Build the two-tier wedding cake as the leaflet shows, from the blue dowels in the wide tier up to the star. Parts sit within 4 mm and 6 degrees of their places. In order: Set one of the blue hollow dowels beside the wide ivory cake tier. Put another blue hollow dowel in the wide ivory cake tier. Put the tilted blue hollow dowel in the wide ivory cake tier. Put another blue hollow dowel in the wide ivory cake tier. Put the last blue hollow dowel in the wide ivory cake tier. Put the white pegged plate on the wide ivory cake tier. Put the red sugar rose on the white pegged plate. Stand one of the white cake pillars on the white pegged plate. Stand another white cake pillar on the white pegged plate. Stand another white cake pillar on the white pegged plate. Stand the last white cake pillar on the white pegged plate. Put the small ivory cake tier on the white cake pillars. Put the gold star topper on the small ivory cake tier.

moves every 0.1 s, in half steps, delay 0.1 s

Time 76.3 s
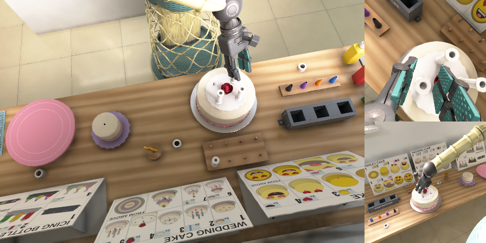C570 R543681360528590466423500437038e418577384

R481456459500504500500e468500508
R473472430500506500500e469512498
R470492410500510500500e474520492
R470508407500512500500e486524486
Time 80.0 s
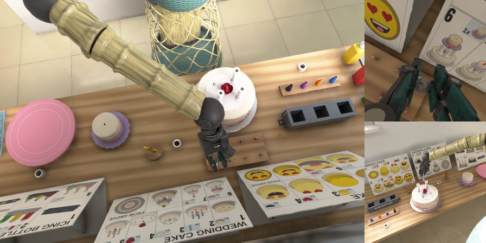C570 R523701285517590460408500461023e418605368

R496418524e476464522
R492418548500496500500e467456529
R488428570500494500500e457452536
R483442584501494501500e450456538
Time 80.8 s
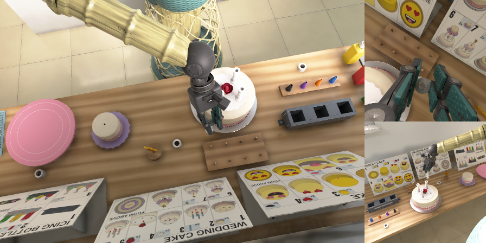C570 R517675313520590461411500455023e401589381

R495478603501492501500e465474533
R505486605503492500500e481474529
R520494603503492500500e496476521
R531498600501492501500e513476513
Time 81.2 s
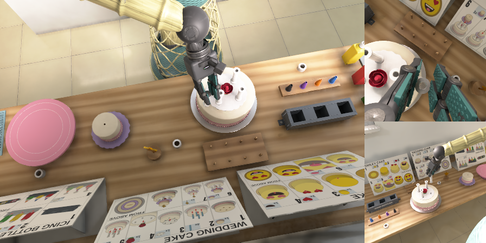C570 R517671335522590462414500449023e394583388

R538506596501492501500e524476507
R538512584501494499500e530478504
R528526558501496499500e527490495
R515534528e518504490
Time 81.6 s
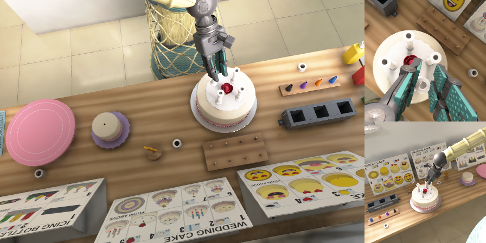C570 R525674356524590463416500445023e400577390

R504524510
hold
hold
hold
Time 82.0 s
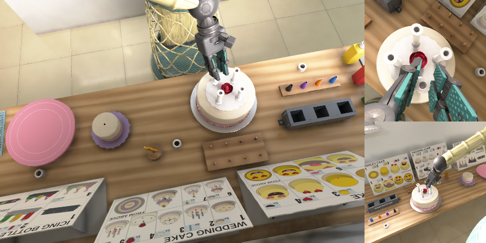C570 R525677357524590464417500445023e401578389

R501502499
R501504499499500501500
R501506499499500504500
R501508499
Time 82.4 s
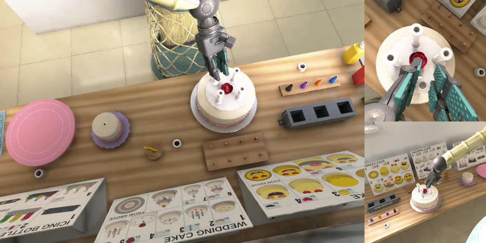C570 R525677357524590463417499445023e401578389

R501510499500500500500
R500512500
R499512501
R501510501
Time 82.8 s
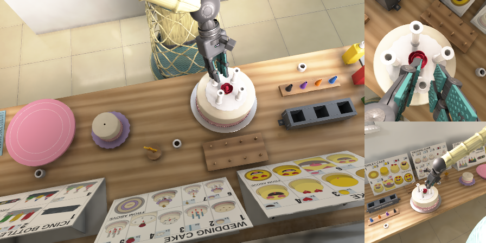C570 R525680356523590463417499445023e403578388

R501508501500500500515
R501506501
R500502500
hold
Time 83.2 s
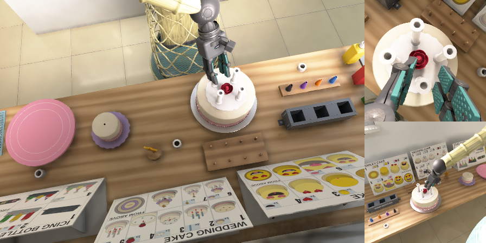C570 R525682357523590463417499445038e403579388

hold
hold
R493476504500502500500e486494509
R479456505499506499506e471486522
R451468505496512499500e450490529
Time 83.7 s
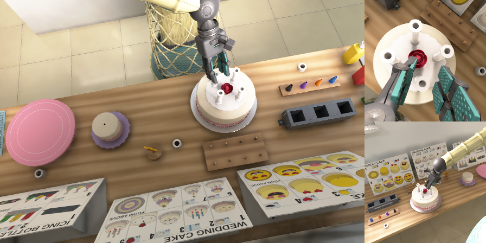C570 R524678357523590463416499446038e402578389

R424496504494516497510e434502531
R425510500493524496500e445502528
R438514501491530494508e469496520
R443516501489532497500e479494516
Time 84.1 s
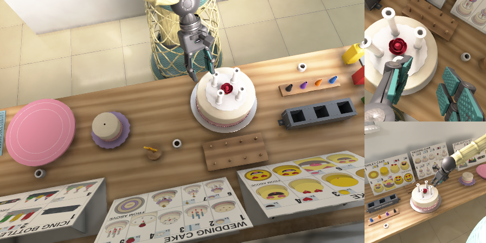C570 R509677357520587455409500459056e390577395

R436518503490534499509e479498516
R426522501490534499500e475504515
R422524500489534497508e472508512
R422526500487534499500e473510508
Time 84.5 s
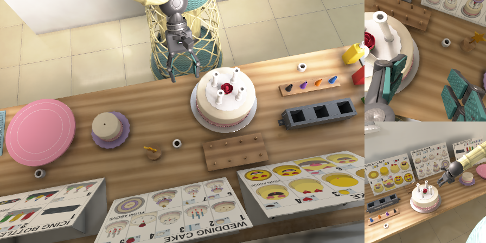C570 R494682357509583445401500484073e383578399

R424528501489534500508
R426528501490534502500
R429526501489534503508
R431528503489532503500
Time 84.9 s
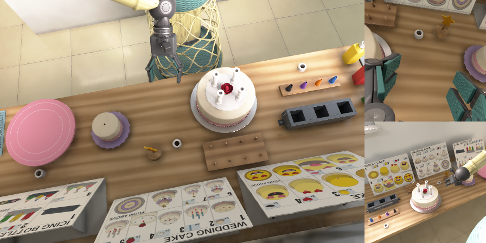C570 R475688357492577437401500512093e377581400

R428532503489532503508e490520490
R421542501490532504500e487528485
R418552501492532506509e491530480
R426556501489532506500e507530470
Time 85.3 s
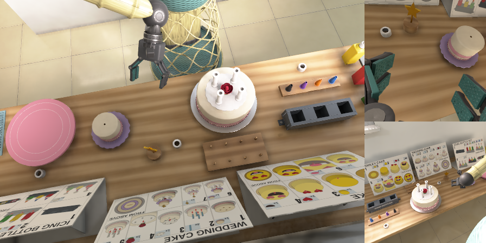C570 R458697358475572435407500536109e373586398

R439560505489532506504e519532460
R453566505493524504500
R468570502496516504500
R482560502
